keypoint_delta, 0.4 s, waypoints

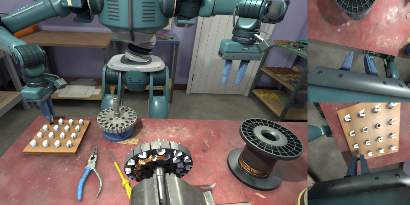R -352 375 492, 0 100 0, -2 0 -100, 11. L 261 226 512, 1 100 1, -100 1 0, 33. Base. Camera 432, 2 53 85, 100 -4 0

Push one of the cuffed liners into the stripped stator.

R554471509530500488496501511 L500501500 B500500500
